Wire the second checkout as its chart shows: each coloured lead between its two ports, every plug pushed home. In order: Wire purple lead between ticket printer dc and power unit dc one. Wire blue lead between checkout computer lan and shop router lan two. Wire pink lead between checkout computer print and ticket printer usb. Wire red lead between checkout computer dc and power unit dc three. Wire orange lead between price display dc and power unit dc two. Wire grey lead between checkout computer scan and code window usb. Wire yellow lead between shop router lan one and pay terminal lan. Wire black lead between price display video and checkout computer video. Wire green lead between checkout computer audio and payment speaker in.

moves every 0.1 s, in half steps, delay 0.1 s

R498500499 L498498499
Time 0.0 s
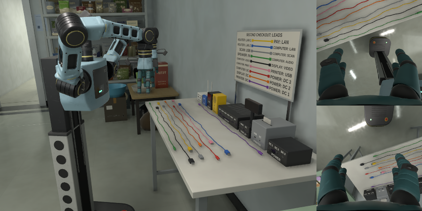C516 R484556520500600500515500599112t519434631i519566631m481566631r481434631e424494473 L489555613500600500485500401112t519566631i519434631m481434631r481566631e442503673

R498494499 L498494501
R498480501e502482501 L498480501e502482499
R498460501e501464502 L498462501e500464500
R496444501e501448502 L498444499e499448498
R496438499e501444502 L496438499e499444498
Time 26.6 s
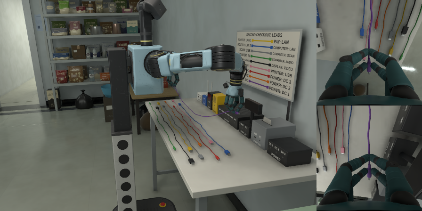C516 R593597558498600503591501540000t519496630i519505631m481511630r481490630e559524489 L524597727502600496405500469000t519503631i519494632m481489631r481510631e454529702

R469504612502470501500 L383502564e444484472
R470504614502470499500 L383502564
R470504608502470499500e524506593 L389502558
R478502577502478499500e514502565 L420500541
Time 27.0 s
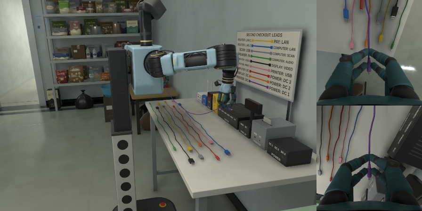C516 R588598577497600503583501556000t519496630i519505631m481511630r481490630e565524504 L504598738501600495405500469000t519503631i519494632m481489631r481510631e444527697

R486500539e506498536 L456498521
hold
hold
R501498496502500499500
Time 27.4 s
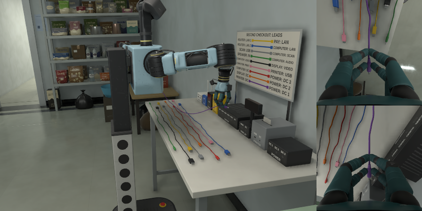C516 R586599585497600503579501562000t519496630i519505631m481511630r481490630e567524512 L497598742501600496405500469000t519503631i519494632m481489631r481510631e440526695

hold
hold
hold
L499500498
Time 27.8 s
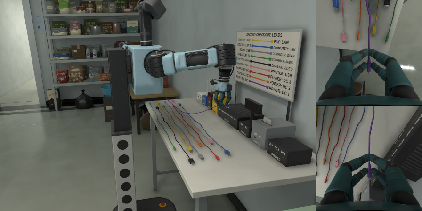C516 R586598585497600503579500562000t519496630i519505631m481511630r481490630e567524512 L497598742501600496405500469000t519503631i519494632m481489631r481510631e440526695

hold
hold
hold
hold
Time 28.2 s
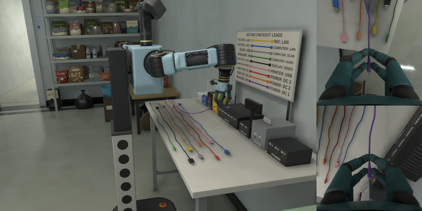C516 R586598585497600503579500562000t519496630i519505631m481511630r481490630e567524512 L497599742501600496405500469000t519503631i519494632m481489631r481510631e440526695

hold
hold
L499498496 B502494495
B505482483
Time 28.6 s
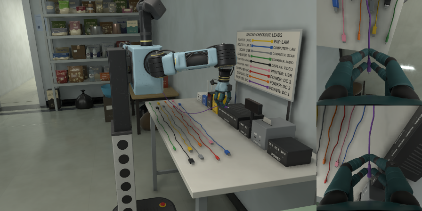C516 R586598585497600503579500562000t519496630i519505631m481511630r481490630e567524512 L497599742501600496405500469000t519503631i519494632m481489631r481510631e440526695

L502496493500500500500 B508467468
B510455456
B511445447
B512440442
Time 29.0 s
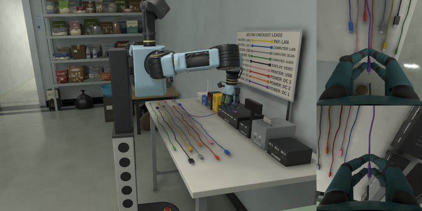C516 R592598560497600504584500554000t519496630i519505631m481511630r481490630e566524492 L519599725501600495402500478000t519503631i519494632m481489631r481510631e454526686

B512441442
B512446447
L493502506 B510454456
B508466467
